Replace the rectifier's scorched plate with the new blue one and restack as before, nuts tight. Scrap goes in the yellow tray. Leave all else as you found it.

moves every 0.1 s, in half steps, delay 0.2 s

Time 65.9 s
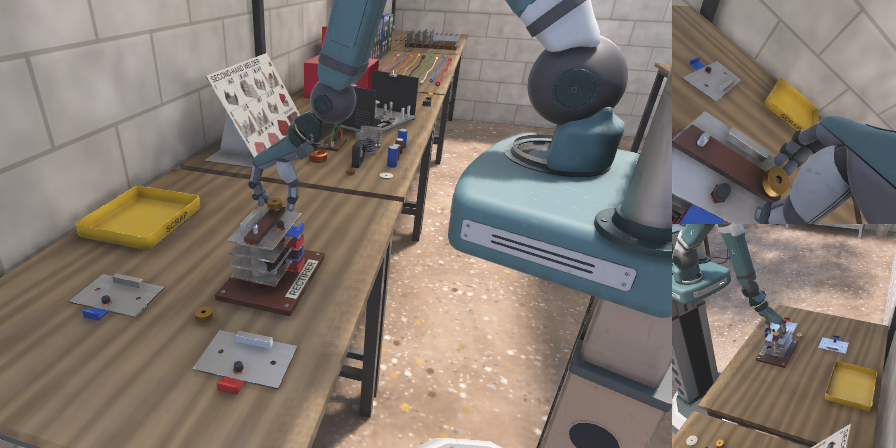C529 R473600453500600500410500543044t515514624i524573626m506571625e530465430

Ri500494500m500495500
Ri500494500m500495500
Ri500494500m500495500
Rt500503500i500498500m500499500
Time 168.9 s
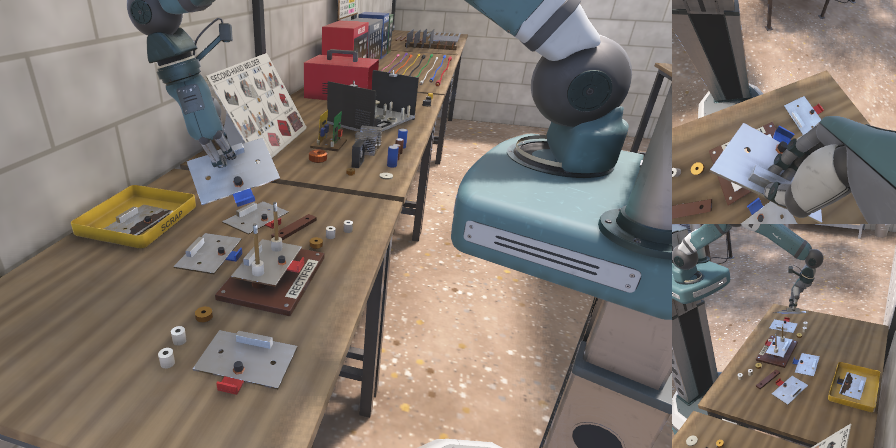C529 R454571443516583554530548418007t516535624i524555626m506559624e514478420

R514504505471452479500
R514506505467454478500
R516508505465454478500t501519493m500493497
R516514505463458480500
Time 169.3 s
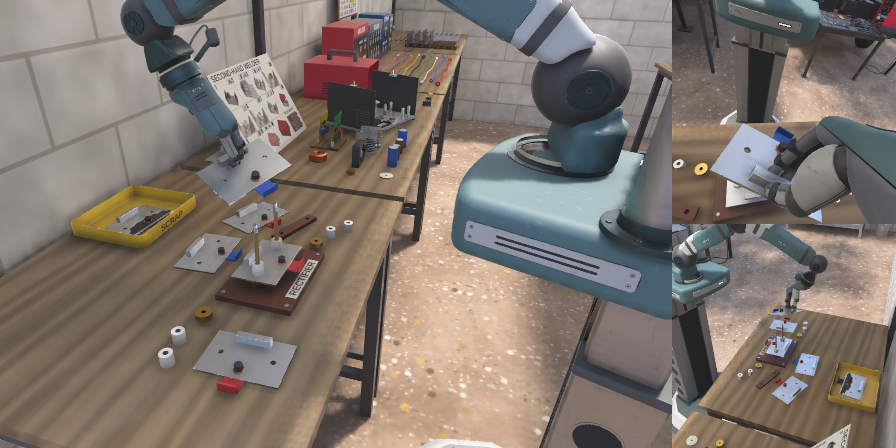C529 R457572443512591541564524427007t516535624i524555626m506559624e510484422

R516528503465462482500
R512546503467468486500
R508566502475478489500
R506574502484486493500
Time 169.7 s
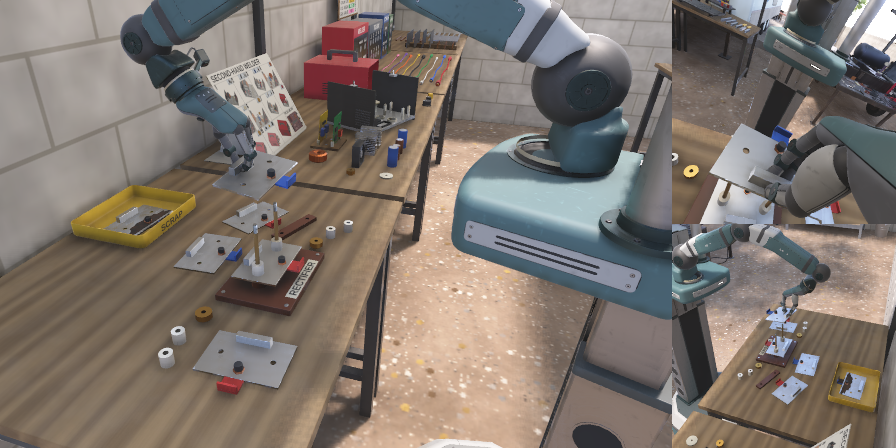C529 R460577443515597520584498447007t515535624i524555626m506559624e506492424

R504562500492494496500
R502540498
R502520498
R500506500
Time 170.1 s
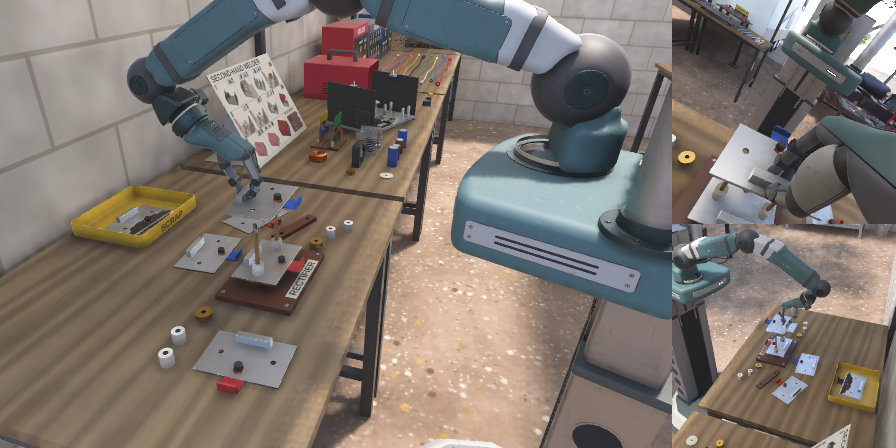C529 R461590443518598511589489455007t515535624i524555626m506559624e502503427

hold
hold
R502504500502502498500
R502510498504506498500
R502508498504504498500
